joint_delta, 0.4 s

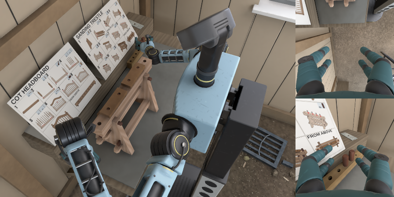R joints 4 45 -21 83 139 54 11, 550 -546 153, 69 -69 -21, -71 -70 -1, 57, tips 19 -37 131, 19 37 131, -19 36 131, -19 -36 131. L joints 132 96 -106 131 101 -107 35, 334 360 395, 10 -1 -99, -99 3 -10, 72, tips 19 44 131, 19 -44 131, -19 -44 131, -19 44 131. Torso joints 813. Base. Camera -14 578 1201, 26 -55 -80, -91 -42 0

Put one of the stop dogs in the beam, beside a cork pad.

R493486518498485493494495t500504500i500497500m500496500r500504500 L499501499501499501500501t500500500i500500500m500500500r500501500
